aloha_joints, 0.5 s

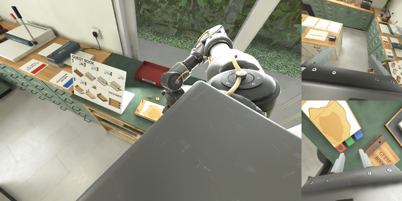R joints 66 63 -114 136 -67 -45 -21, 256 -383 96, 6 -9 -99, 0 -100 9, 44. L joints 40 120 -5 130 -66 -1 -35, 398 563 626, 79 26 -56, 31 -95 0, 110. Torso joints 930. Base. Head -46 56. Camera 99 -51 754, 39 -40 -83, -72 -69 0
[0.702, 2.097, -0.092, 2.264, -1.150, -0.017, -0.620, 1.00, 1.159, 1.099, -1.998, 2.378, -1.173, -0.782, -0.374, 0.40, 0.930, 0.000, 0.000, 0.000, -0.806, 0.977]

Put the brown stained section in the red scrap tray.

[0.703, 2.098, -0.091, 2.265, -1.150, -0.017, -0.619, 1.00, 1.140, 1.059, -1.945, 2.324, -1.120, -0.664, -0.747, 0.40, 0.930, 0.000, 0.000, 0.000, -0.804, 0.976]
